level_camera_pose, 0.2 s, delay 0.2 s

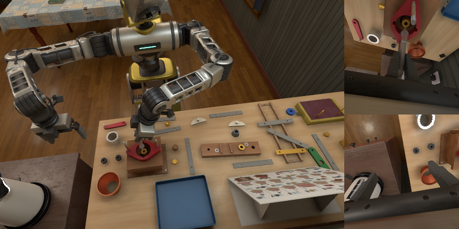R -422 605 327, 0 100 0, 99 0 15, 110. L -153 597 322, -42 91 -7, 17 0 -98, 12. Base. Camera 827, -4 82 57, 100 4 0
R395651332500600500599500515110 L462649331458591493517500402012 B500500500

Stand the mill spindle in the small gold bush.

L462653331458591493517500402000
